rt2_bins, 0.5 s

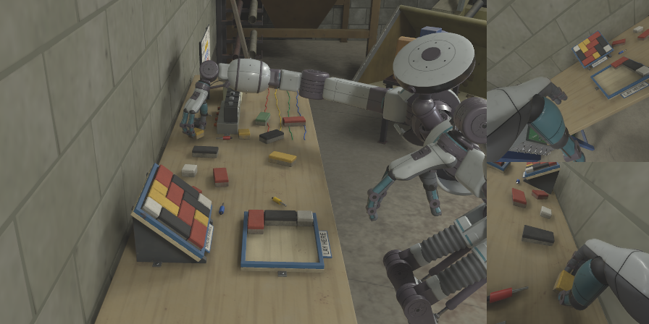R 957 -463 42, 0 0 -100, 62 79 0, 43, tips 21 26 153, 30 88 155, 6 89 154. L 415 623 290, 0 0 -100, -100 0 0, 119, tips 21 14 152, 30 -130 154, 6 -130 154. Base. Camera 791 1681 914, -1 -90 -43, -100 1 0

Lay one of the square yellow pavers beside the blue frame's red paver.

0 115 178 168 128 128 112 195 128 128 128 128 128 128 128 128 128 128 128 128 128 128 128 0 128 128 128 128 128 128 128 128 128 128 128 128
